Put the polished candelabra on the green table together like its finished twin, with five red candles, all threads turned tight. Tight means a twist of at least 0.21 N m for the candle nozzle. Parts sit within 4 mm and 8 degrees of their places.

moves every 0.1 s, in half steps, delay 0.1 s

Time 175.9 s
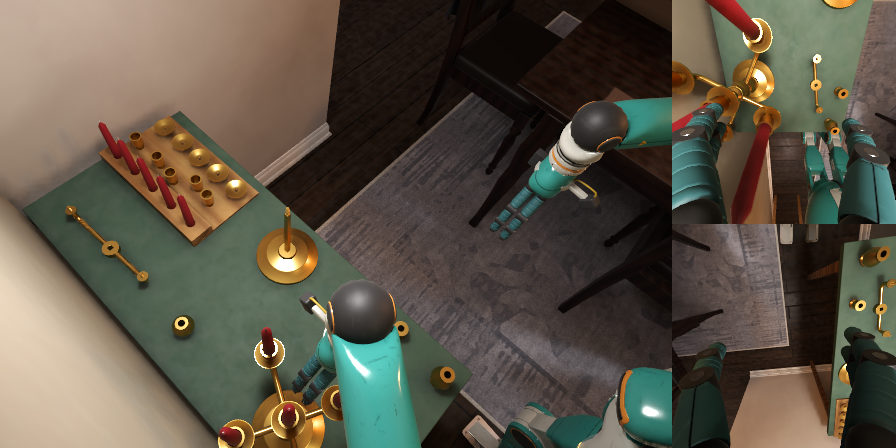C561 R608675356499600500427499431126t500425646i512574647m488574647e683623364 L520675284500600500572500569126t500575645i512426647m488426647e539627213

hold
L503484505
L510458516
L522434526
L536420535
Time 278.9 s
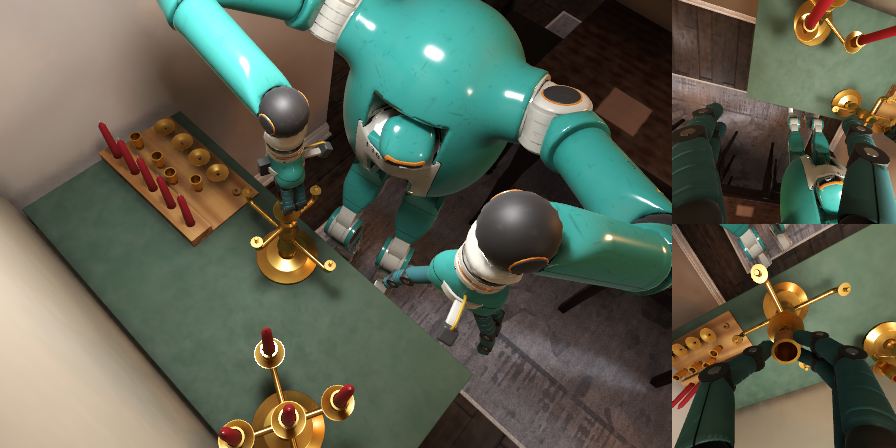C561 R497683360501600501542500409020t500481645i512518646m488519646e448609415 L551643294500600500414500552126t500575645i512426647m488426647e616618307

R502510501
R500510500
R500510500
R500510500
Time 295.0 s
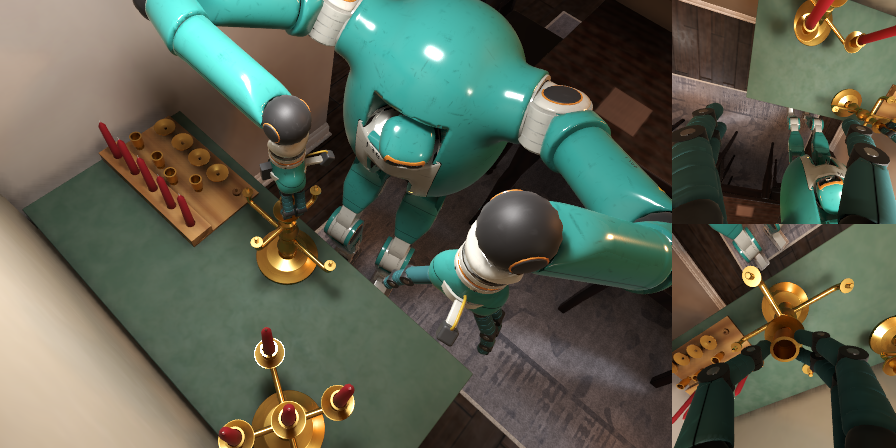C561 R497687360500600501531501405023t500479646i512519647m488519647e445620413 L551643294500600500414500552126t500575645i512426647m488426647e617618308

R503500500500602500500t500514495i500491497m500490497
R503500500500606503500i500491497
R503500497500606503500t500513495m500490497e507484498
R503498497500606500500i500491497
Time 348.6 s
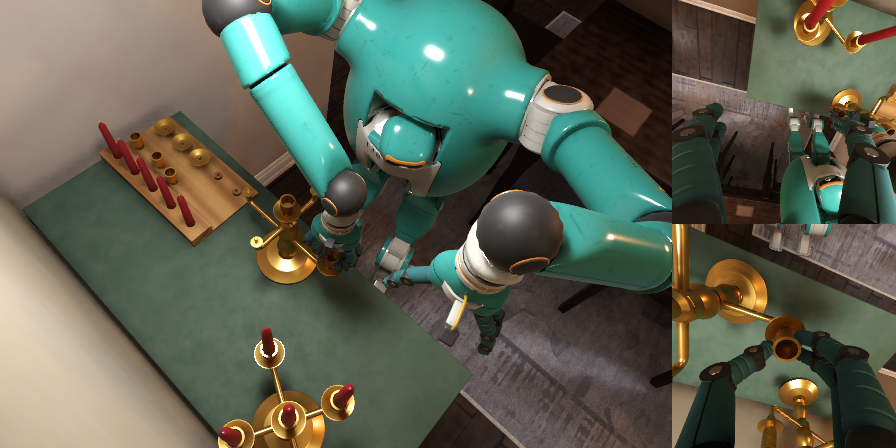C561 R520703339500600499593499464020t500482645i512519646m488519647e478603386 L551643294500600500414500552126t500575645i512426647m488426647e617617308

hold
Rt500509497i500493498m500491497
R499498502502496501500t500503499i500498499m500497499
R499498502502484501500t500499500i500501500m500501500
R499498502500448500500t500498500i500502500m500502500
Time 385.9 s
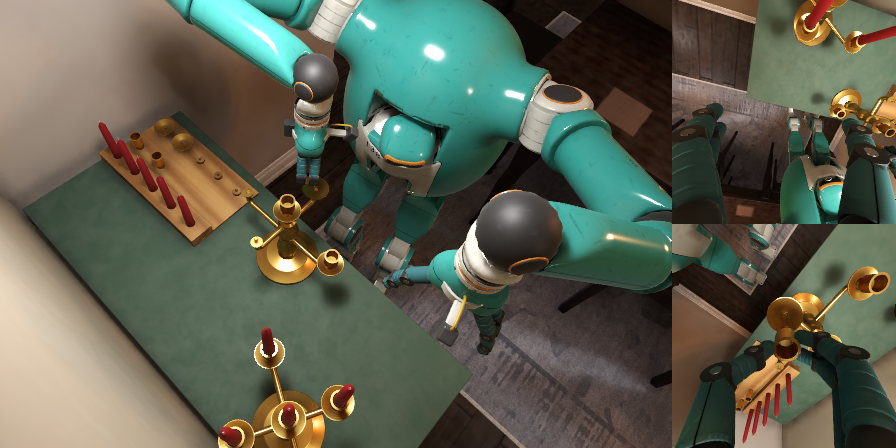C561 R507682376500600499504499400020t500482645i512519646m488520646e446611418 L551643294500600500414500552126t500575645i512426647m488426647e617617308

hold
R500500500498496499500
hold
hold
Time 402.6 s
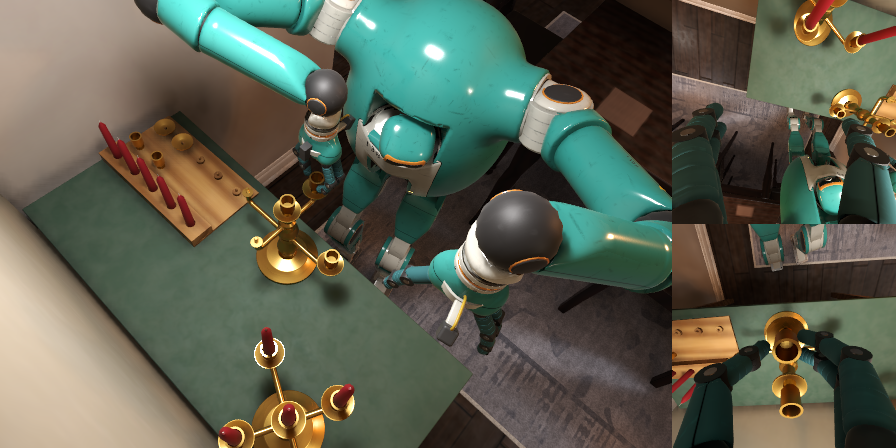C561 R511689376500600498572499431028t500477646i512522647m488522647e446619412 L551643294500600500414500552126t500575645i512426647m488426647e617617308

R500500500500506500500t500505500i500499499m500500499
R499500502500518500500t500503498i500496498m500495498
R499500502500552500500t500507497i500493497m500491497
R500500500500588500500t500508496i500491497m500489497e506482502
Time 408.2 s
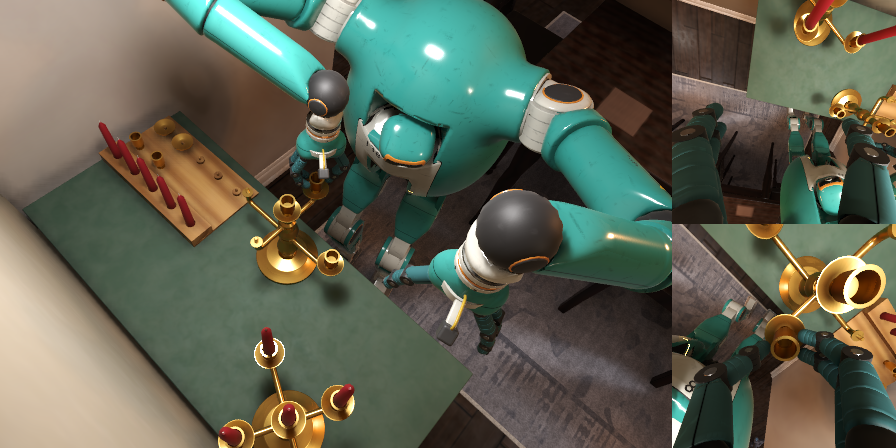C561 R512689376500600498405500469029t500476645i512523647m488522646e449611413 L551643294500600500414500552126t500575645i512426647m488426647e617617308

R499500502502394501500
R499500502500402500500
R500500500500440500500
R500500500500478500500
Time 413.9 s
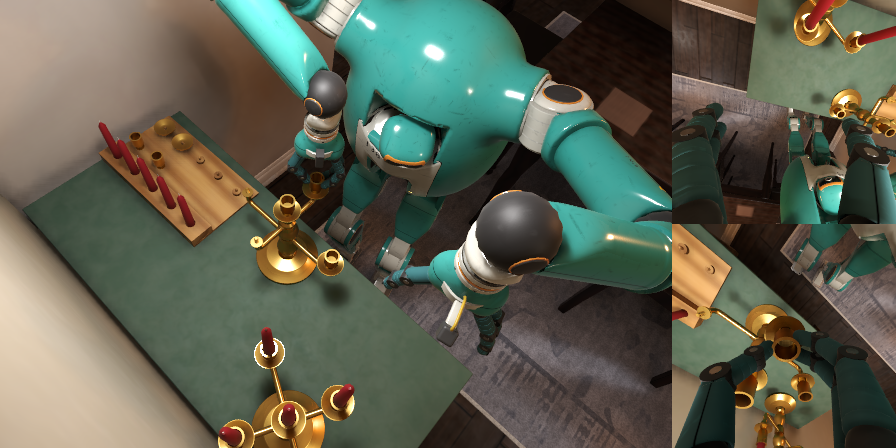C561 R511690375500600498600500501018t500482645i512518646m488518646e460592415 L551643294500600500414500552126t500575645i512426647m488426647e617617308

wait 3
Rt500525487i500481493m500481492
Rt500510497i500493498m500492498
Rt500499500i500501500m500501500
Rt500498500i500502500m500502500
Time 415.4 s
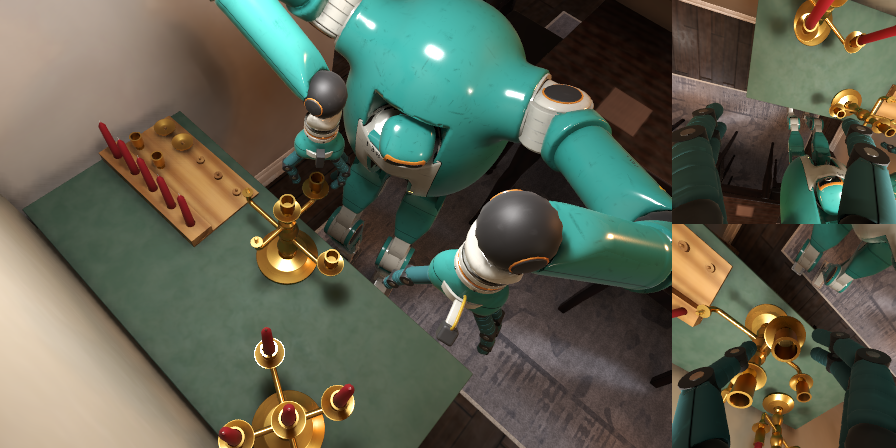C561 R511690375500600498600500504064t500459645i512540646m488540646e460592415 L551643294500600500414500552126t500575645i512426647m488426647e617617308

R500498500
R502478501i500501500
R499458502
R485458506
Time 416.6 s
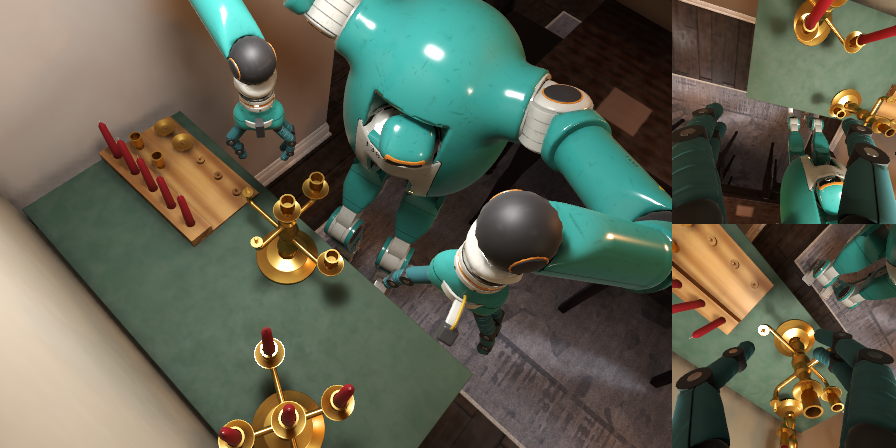C561 R479688389502600499599498516065t500458645i512541646m488541646e443606452 L551643294500600500414500552126t500575645i512426647m488426647e617617308

R424558544502486501500
R429560547500488503500
R434560551499488502500
R435558555500488500500
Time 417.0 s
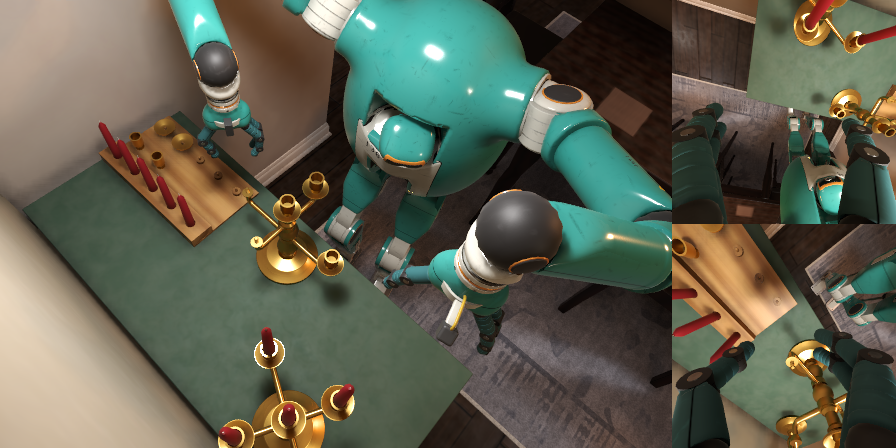C561 R462701399502600500597498526066t500458645i512541646m488541646e441618468 L551643294500600500414500552126t500575645i512426647m488426647e617617308

R436556558500490500500
R436554561500492503500
R436552564500492503500
R435550565500492500500
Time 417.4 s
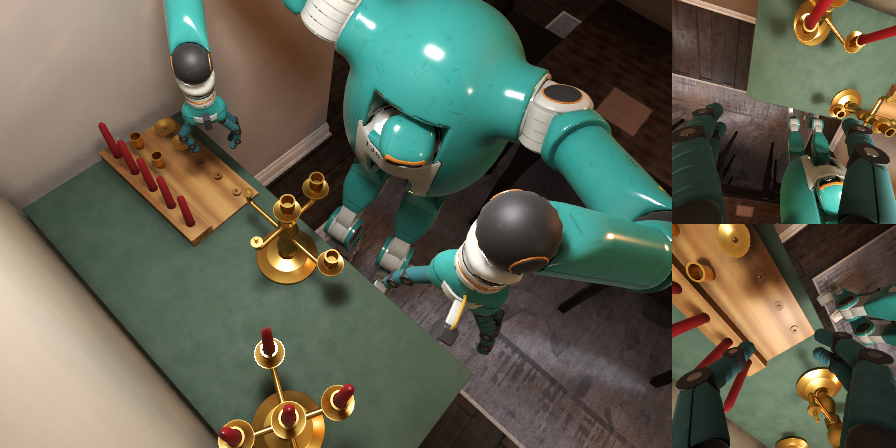C561 R448713413502600500595498532066t500458645i512541646m488541646e445626482 L551643294500600500414500552126t500575645i512426647m488426647e617617308

R435550565500492500500e522506539
R436550567502494501500
R438550568502494501500
R439552564500494500500
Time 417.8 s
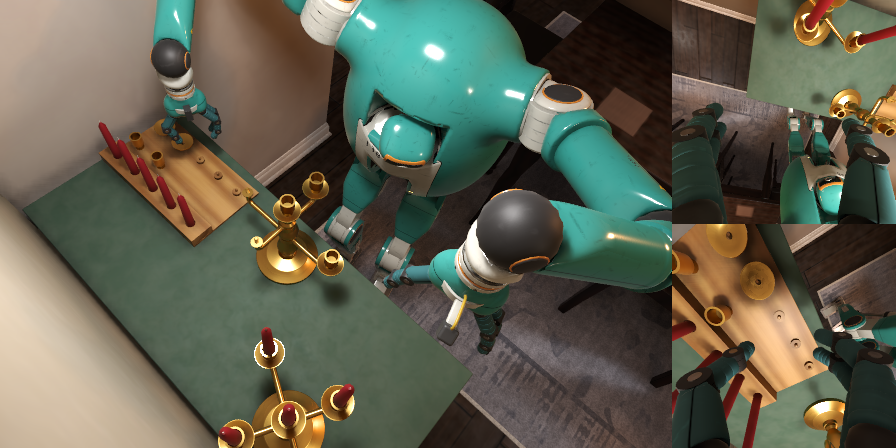C561 R435723426502600501593498537066t500458645i512541646m488541646e448627488 L551643294500600500414500552126t500575645i512426647m488426647e617617308

R441554561500494500500
R457550545
R474540528502496501500
R490524512
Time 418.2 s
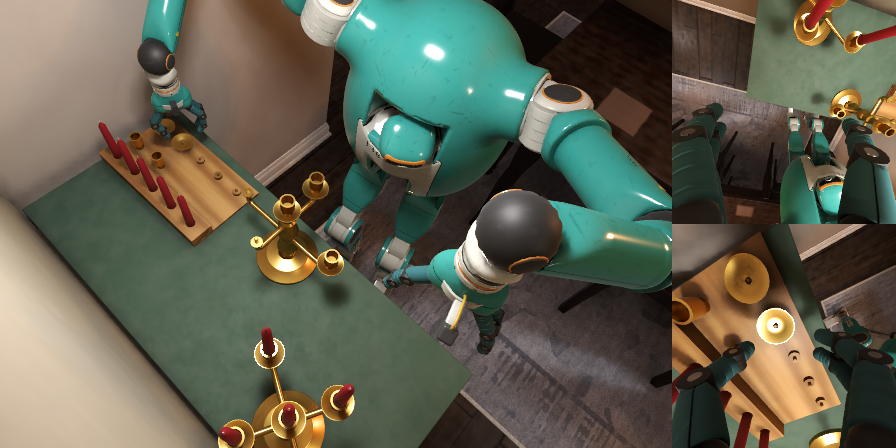C561 R424735438502600501591497541066t500458645i512541646m488541646e448627488 L551643294500600500414500552126t500575645i512426647m488426647e617617308

R497508503
R500500500499500502500
hold
hold
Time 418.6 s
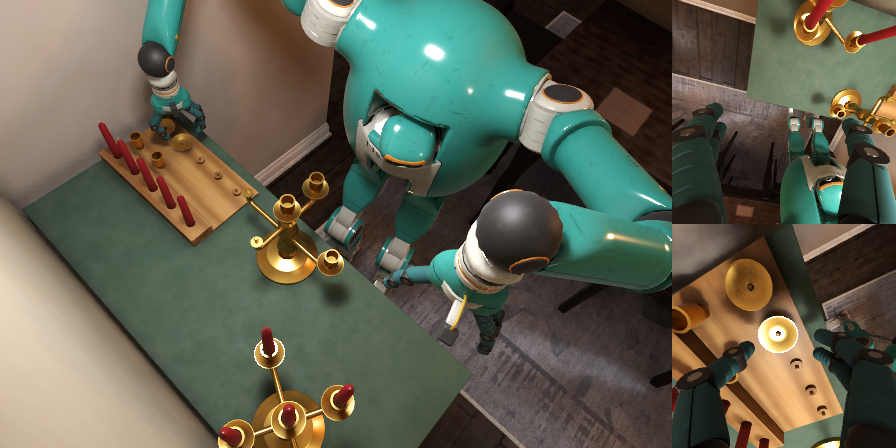C561 R424736438502600501591498541066t500458645i512541646m488541646e447627487 L551643294500600500414500552126t500575645i512426647m488426647e617617308

R491516495
R485532493501498498500
R490540494
R497540497
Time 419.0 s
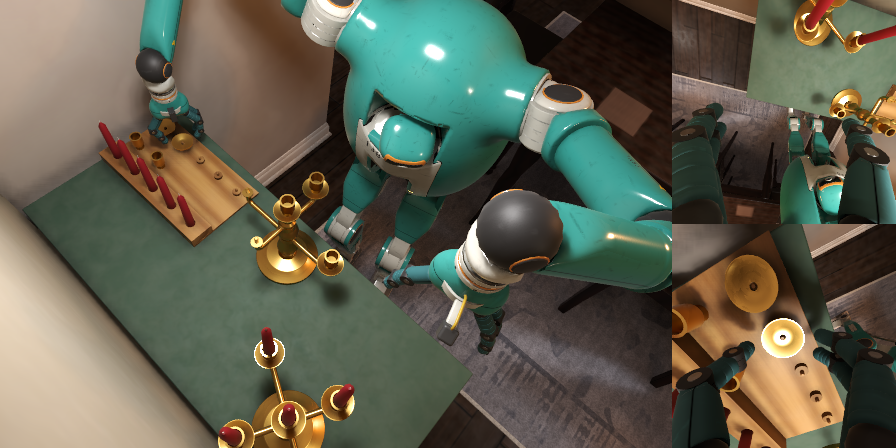C561 R422742437502600502591497542066t500458645i512541646m488541646e444628481 L551643294500600500414500552126t500575645i512426647m488426647e617617308

R500526500
hold
hold
hold
Rt500504500i500496500m500496500
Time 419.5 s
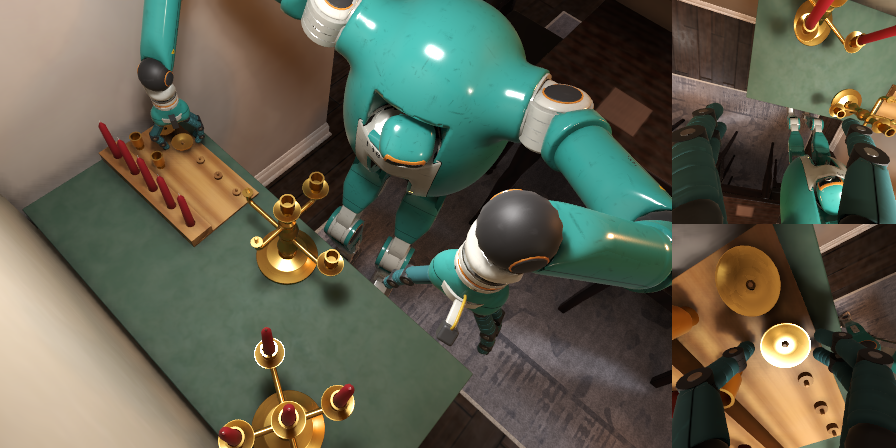C561 R422745437502600501591497542065t500458645i512541646m488541646e442629478 L551643294500600500414500552126t500575645i512426647m488426647e617617308

Rt500505500i500495500m500495500
Rt500505500i500495500m500495500
Rt500505500i500495500m500495500
Rt500505500i500495500m500495500
Rt500505500i500495500m500495500
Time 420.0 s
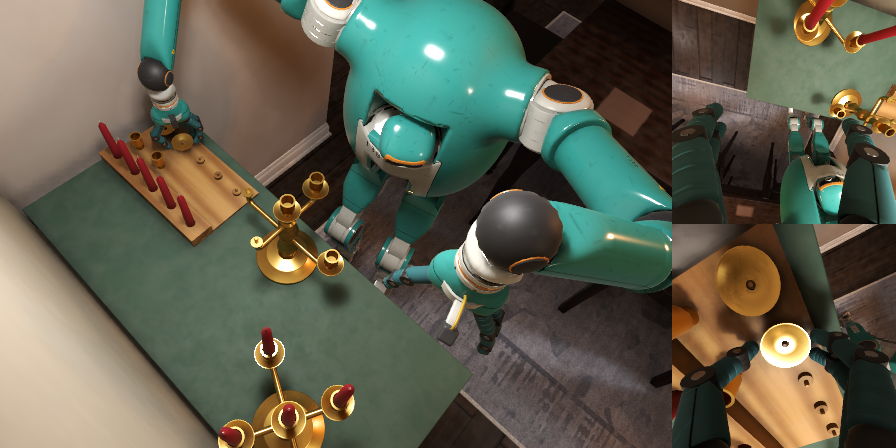C561 R422745437502600501591497542053t500465645i512535646m488535646e442629478 L551643294500600500414500552126t500575645i512426647m488426647e617617308

Rt500501500i500495500m500495500
Rt500502500i500499500m500499500
Rt500505499i500498500m500498500
Rm500499500
Ri500497499m500498499
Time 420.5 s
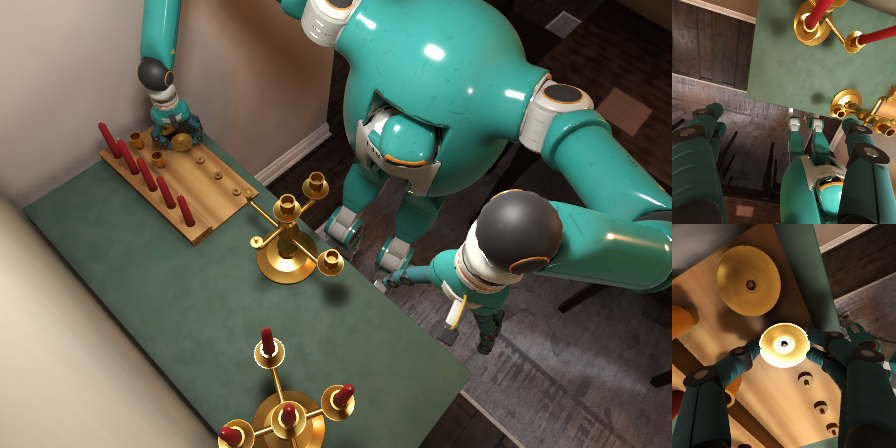C561 R422745437502600501591498542050t500466645i512533647m488533647e442629478 L551643294500600500414500552126t500575645i512426647m488426647e617617308

hold
hold
R500488500
R500476500
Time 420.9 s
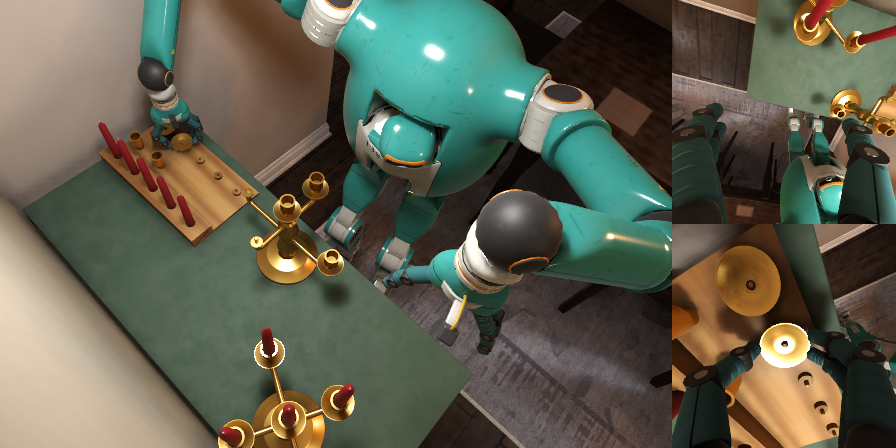C561 R422744437502600502591497542050t500466645i512533646m488533646e443628479 L551643294500600500414500552126t500575645i512426647m488426647e617617308

R500470500
R500474500
R500484500
hold
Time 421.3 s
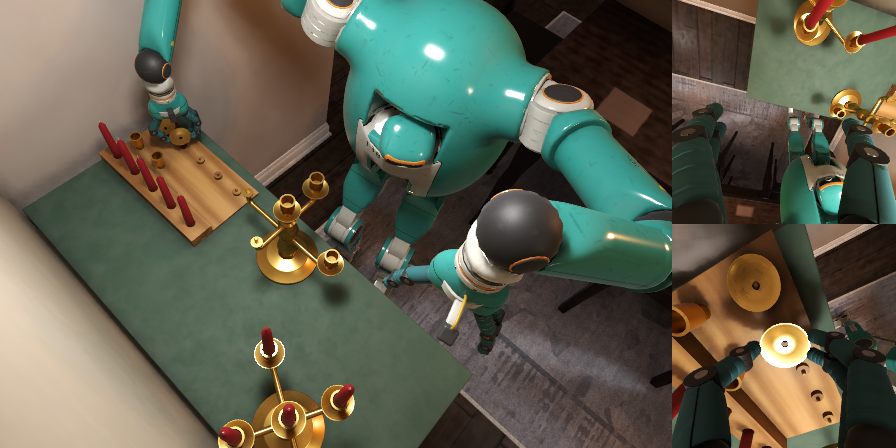C561 R422739437502600501591498542050t500466645i512533646m488533646e445627483 L551643294500600500414500552126t500575645i512426647m488426647e617617308

hold
hold
R501498498500494500500
R501496496498484499500
R505492491498474499500
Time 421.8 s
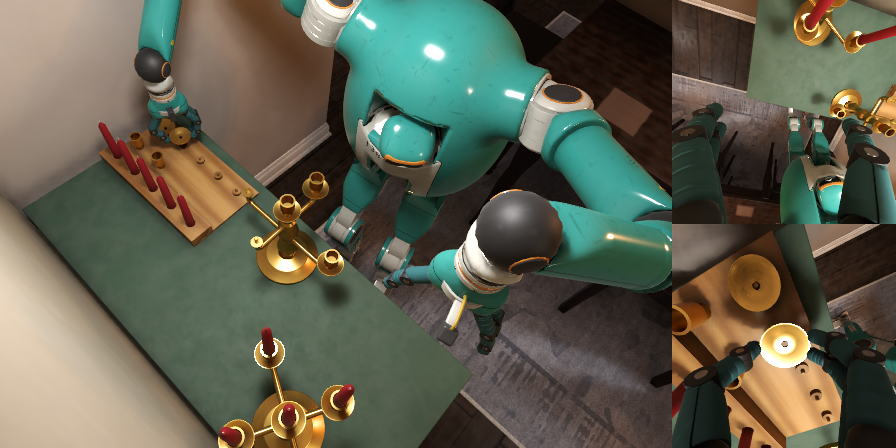C561 R422739437502600501589497545050t500466645i512533646m488533646e445627483 L551643294500600500414500552126t500575645i512426647m488426647e617617308

R510488485500468500500
R516484477500464500500
R519484471498462499500
R523482467498462499500
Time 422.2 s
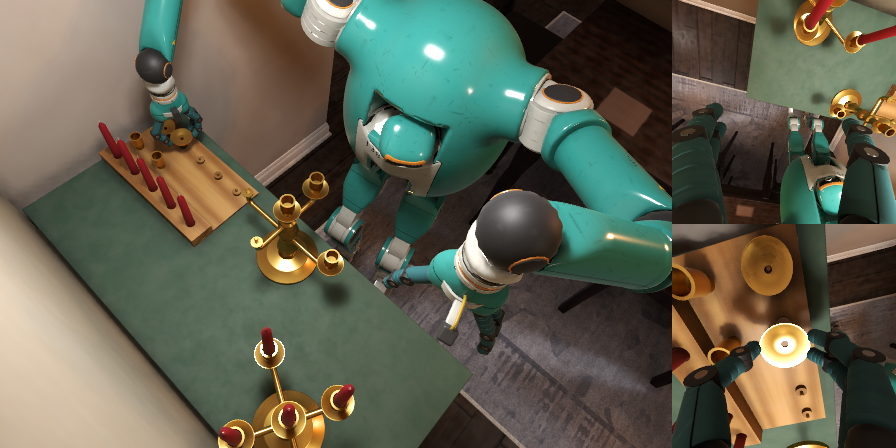C561 R424736433502600501575497566050t500466645i512533646m488533646e445627483 L551643294500600500414500552126t500575645i512426647m488426647e617617308

R524480465500464500500
R525478461500464500500
R528478458498464499500
R529478456498464499500
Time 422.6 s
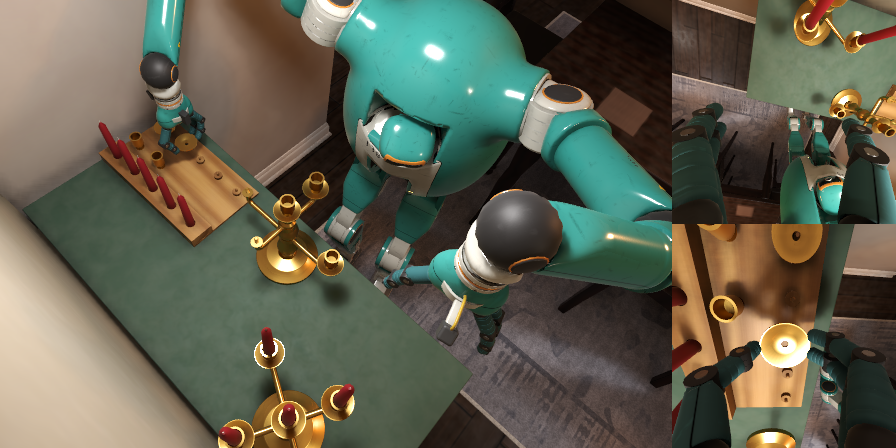C561 R430731425502600502554498584050t500466645i512533646m488533646e444627481 L551643294500600500414500552126t500575645i512426647m488426647e617617308

R530478458500462500500
R530476458500462500500
R530474455498464499500
R531474453498464499500
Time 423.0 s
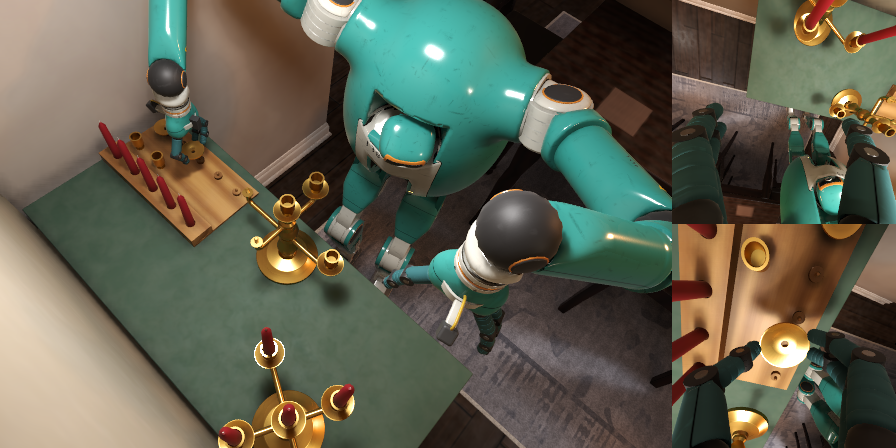C561 R436726415501600502528498596050t500466645i512533646m488533646e442626476 L551643294500600500414500552126t500575645i512426647m488426647e617617308

R530474455500464500500
R531474453500464500500
R531474453501464498500
R531474453501462498500
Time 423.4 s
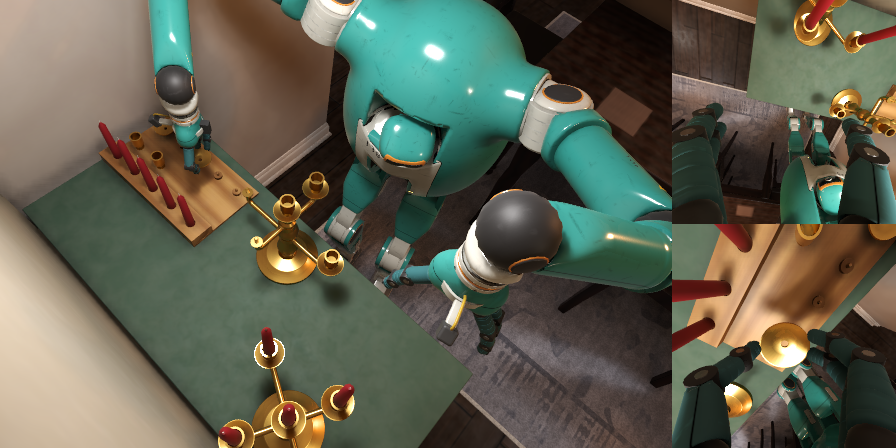C561 R443721406501600502504498600050t500466645i512533646m488533646e440626470 L551643294500600500414500552126t500575645i512426647m488426647e617617308

R530474452500462500500
R531474453498464499500
R530474455498464499500
R531472453500464500500
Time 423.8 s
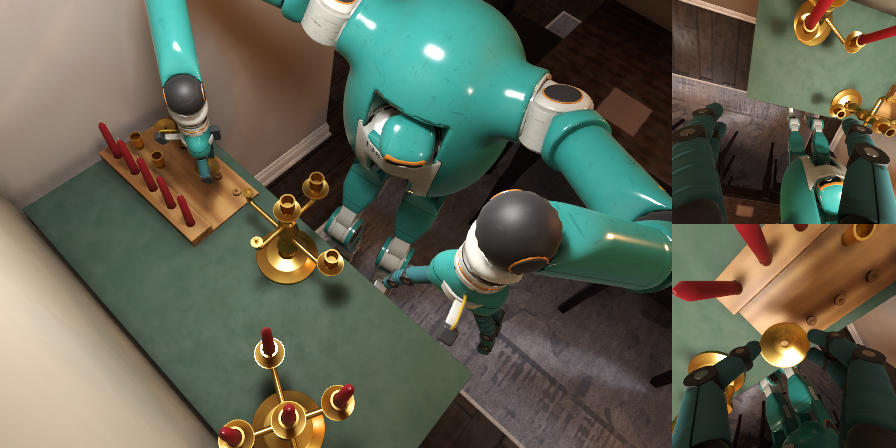C561 R450715396501600503476498597050t500466645i512533646m488533646e438625461 L551643294500600500414500552126t500575645i512426647m488426647e617617308

R531472453500464500500
R530472452500464500500
R530472452500464500500
R530472452500462500500e504484446
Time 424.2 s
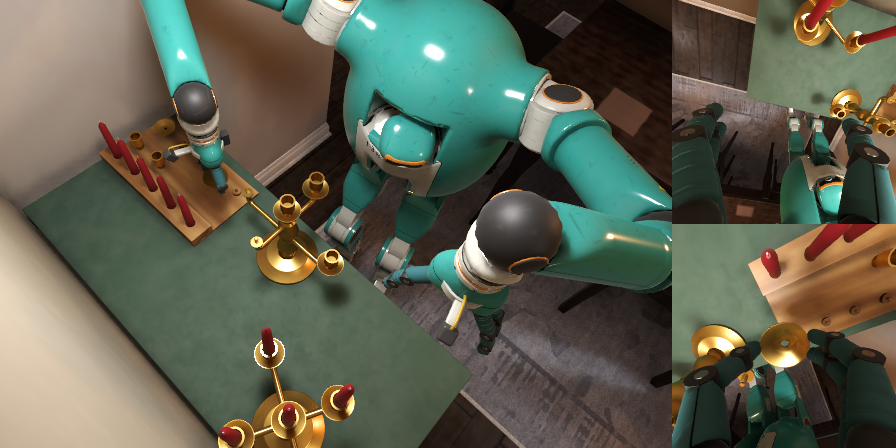C561 R457709384500600503447497585050t500466645i512533646m488533646e437623448 L551643294500600500414500552126t500575645i512426647m488426647e617617308

R530472455500462500500
R530472455500464500500
R531472453498464499500
R529472453498464499500
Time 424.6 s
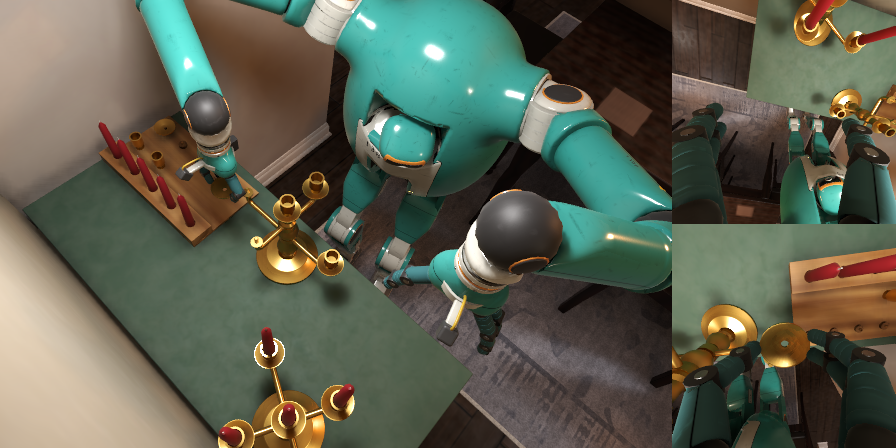C561 R464702374499600502426497567050t500466645i512533646m488533646e438620437 L551643294500600500414500552126t500575645i512426647m488426647e617617308

R529474453500464500500
R530474455500464500500
R529474456500464500500
R527474455500462500500
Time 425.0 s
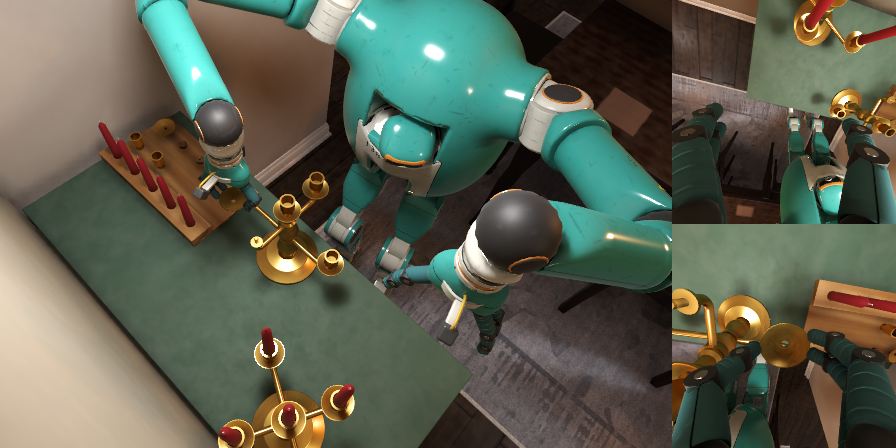C561 R471696364498600502410498544050t500466645i512533646m488533646e440618427 L551643294500600500414500552126t500575645i512426647m488426647e617617308

R528476458501462498500e517490454
R525478461500464500500e519488459
R522480464500464500500
R519484469500464500500
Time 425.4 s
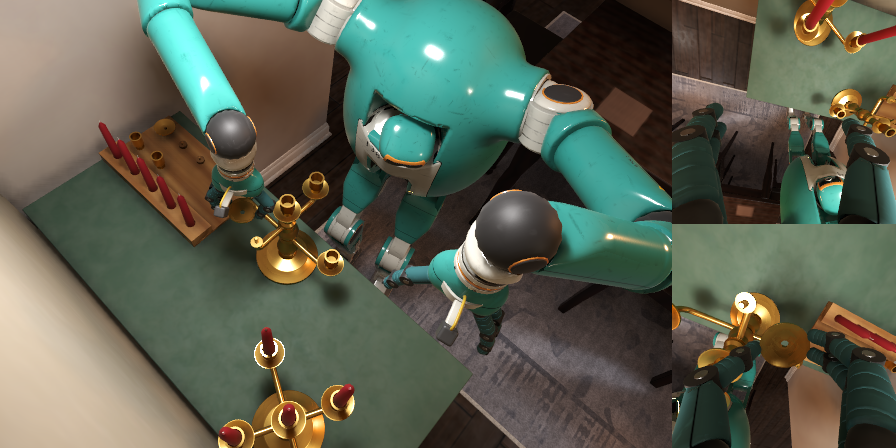C561 R477691355498600502401497517050t500466645i512533646m488533646e444616418 L551643294500600500414500552126t500575645i512426647m488426647e617617308

R515490476501466498500
R510494485500474500500
R504498495500484500500
R501500498500492500500
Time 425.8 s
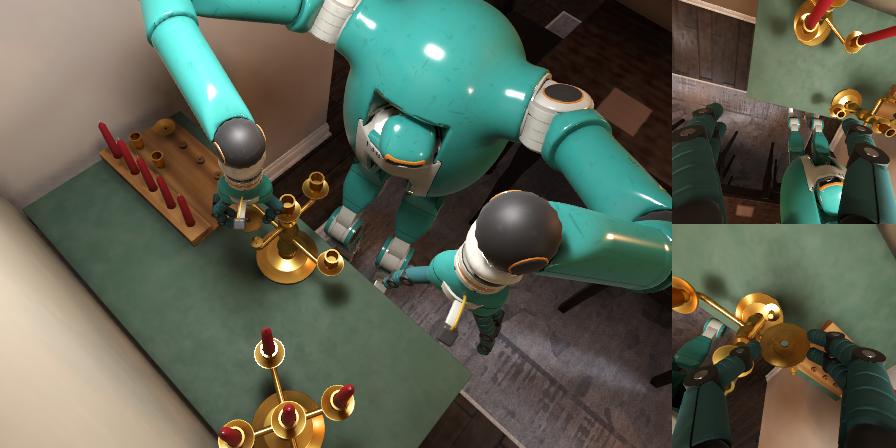C561 R479689351497600502400498494050t500466645i512533646m488533646e445617414 L551643294500600500414500552126t500575645i512426647m488426647e617617308

hold
R500500500
hold
hold
R503500497
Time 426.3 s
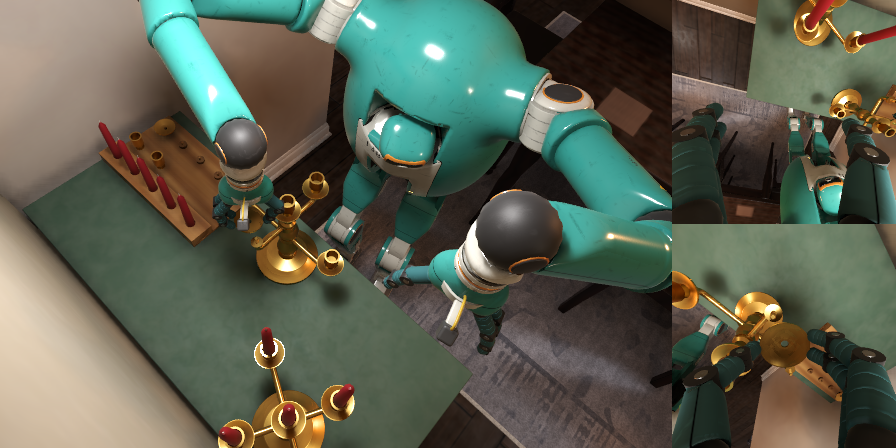C561 R479689351497600502400498492050t500466645i512533646m488533646e445617414 L551643294500600500414500552126t500575645i512426647m488426647e617617308

R504502493
R506504490
R506504490
R505502491497500500500
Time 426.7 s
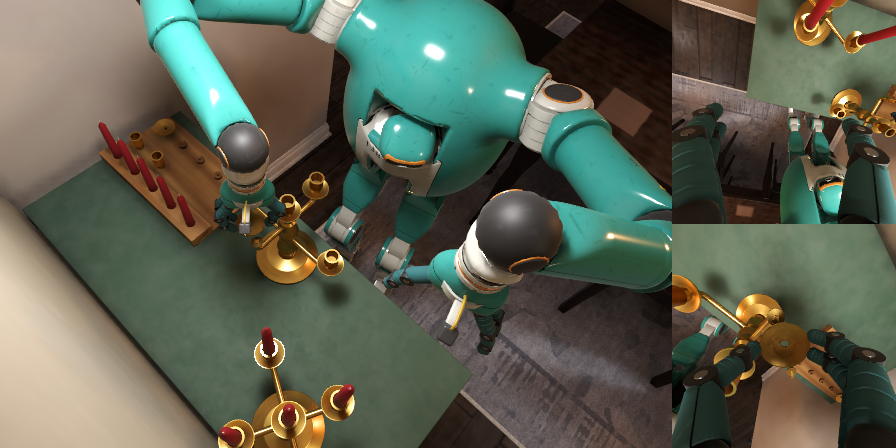C561 R481690349497600502400498492050t500466645i512533646m488533646e446617412 L551643294500600500414500552126t500575645i512426647m488426647e617617308

R505502491
R505504491
R505504491
R505504491
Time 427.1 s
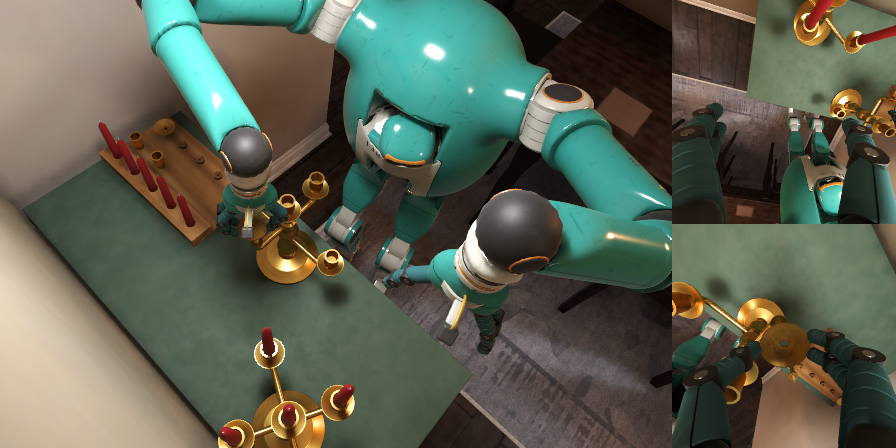C561 R482691347497600501400497492050t500466645i512533646m488533646e447618410 L551643294500600500414500552126t500575645i512426647m488426647e617617308

R505502491497500500500
R505502491
R506504490
R505504491
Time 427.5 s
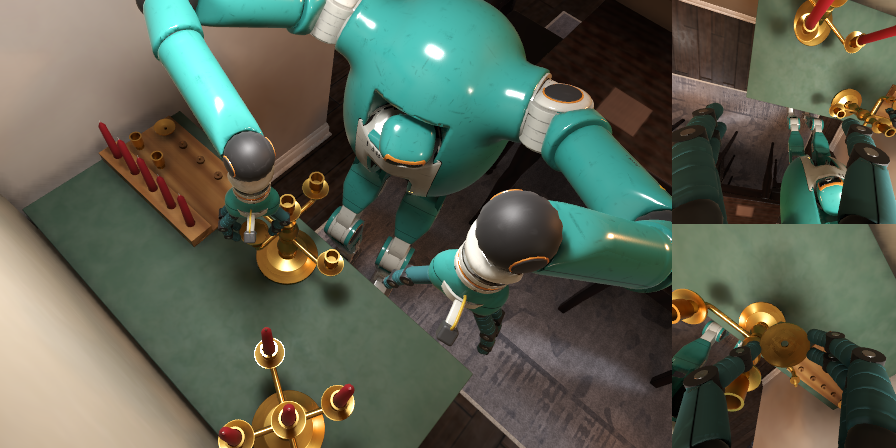C561 R483691345497600500400497492050t500466645i512533646m488533646e448618408 L551643294500600500414500552126t500575645i512426647m488426647e617617308

R502506494
R500510497
R500512500
R499510502
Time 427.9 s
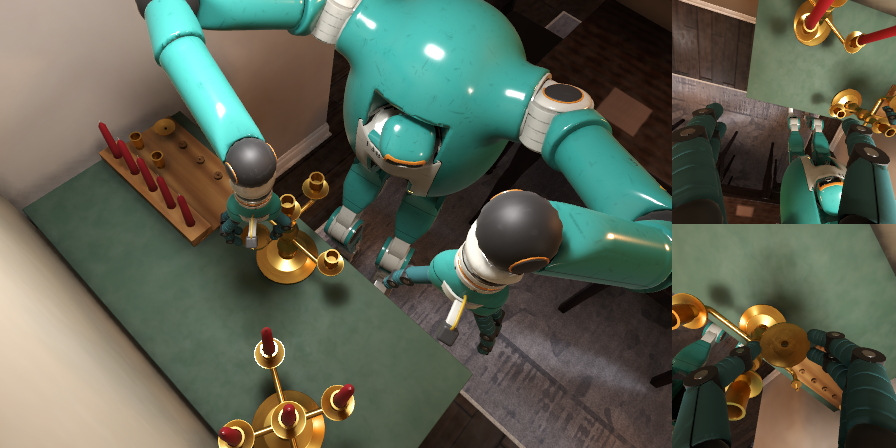C561 R483693344497600500400497492050t500466645i512533646m488533646e448619407 L551643294500600500414500552126t500575645i512426647m488426647e617617308

R500510500
R500512500
R500512500
R502510501
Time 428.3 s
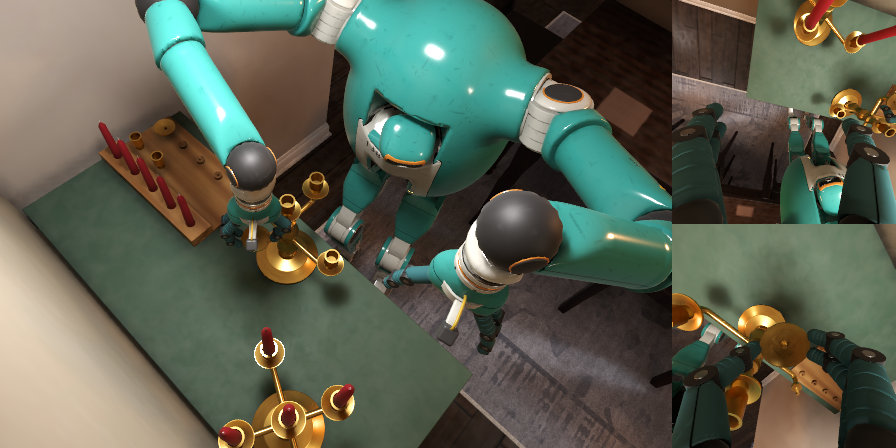C561 R483696344497600500400497492050t500466645i512533646m488533646e448620407 L551643294500600500414500552126t500575645i512426647m488426647e617617308

R502510501
R500508500e501496498
hold
hold
